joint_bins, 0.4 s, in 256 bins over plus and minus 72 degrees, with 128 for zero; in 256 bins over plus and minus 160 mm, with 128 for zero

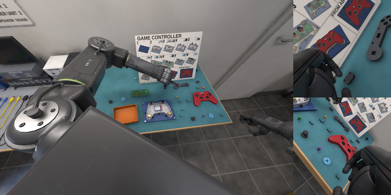R joints 87 86 -102 118 97 -43 -24, 429 -302 123, 0 0 -100, 65 76 0, 15, tips 14 20 91, 14 59 91, 5 37 63, -8 34 56, -17 33 50. L joints 82 35 -108 103 39 -70 98, 544 119 40, -1 -1 -100, -98 -20 1, 13, tips 14 -22 90, 14 -57 92, 5 -37 62, -8 -34 55, -18 -33 50. Torso joints 765. Base. Head 29 59. Camera 113 32 569, 45 25 -85, 48 -88 0

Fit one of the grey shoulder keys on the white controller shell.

128 128 128 128 128 128 128 48 128 128 128 128 128 128 128 128 128 128 128 128 128 128 128 130 121 122 117 134 127 140 41 128 128 128 128 128 128 128 128 128 128 128 128 128 128 128 128 128 128 128 128 128
